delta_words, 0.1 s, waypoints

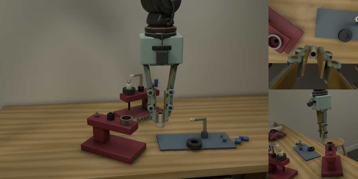R 80 360 849, 2 100 1, 100 -2 1, 22. Camera 510, 0 32 95, 100 0 0

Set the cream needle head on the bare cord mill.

R left 80 up 50 away 10 tipnear 1 ccw 14 tipleft 1 close 22
